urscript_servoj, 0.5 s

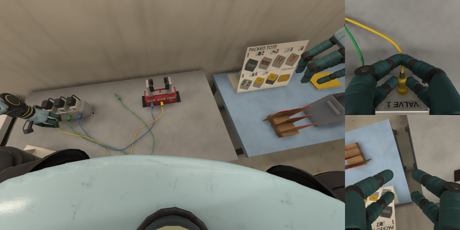R joints 143 78 -116 111 -70 110 124, 381 -359 1269, 0 0 -100, 0 100 0, 24, tips 19 -20 131, 19 20 131, -19 20 131, -19 -20 131. L joints 76 88 -118 61 115 -51 -112, 304 672 902, 4 0 -100, -22 98 -1, 0, tips 19 3 132, 19 -7 132, -19 -13 131, -19 12 130. Torso joints 829. Base. Camera 115 6 1508, 43 3 -90, 7 -100 0
servoj([2.4968, 1.3531, -2.0296, 1.9393, -1.2263, 1.9209, 2.1729]) # right
rq_move(200) # right
set_thumb([0.019, -0.020, 0.131]) # right
set_index([0.019, 0.020, 0.131]) # right
set_middle([-0.019, 0.020, 0.131]) # right
set_ring([-0.019, -0.020, 0.131]) # right
servoj([1.3242, 1.5324, -2.0654, 1.0695, 2.0001, -0.8984, -1.9586]) # left
rq_move(255) # left
set_thumb([0.019, 0.003, 0.132]) # left
set_index([0.019, -0.007, 0.132]) # left
set_middle([-0.019, -0.013, 0.131]) # left
set_ring([-0.019, 0.012, 0.130]) # left
set_torso([0.829])
set_base([0.000, 0.000, 0.0000])

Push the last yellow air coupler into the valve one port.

servoj([2.4984, 1.3566, -2.0290, 1.9419, -1.2267, 1.9227, 2.1731]) # right
rq_move(199) # right
set_thumb([0.019, -0.019, 0.130]) # right
set_index([0.019, 0.021, 0.131]) # right
set_middle([-0.019, 0.021, 0.131]) # right
servoj([1.3788, 1.6463, -1.9949, 1.2007, 1.8568, -0.9747, -1.8850]) # left
rq_move(199) # left
set_thumb([0.019, 0.022, 0.131]) # left
set_index([0.019, -0.022, 0.131]) # left
set_middle([-0.019, -0.021, 0.131]) # left
set_ring([-0.019, 0.021, 0.131]) # left
set_base([0.000, 0.000, 0.0007])
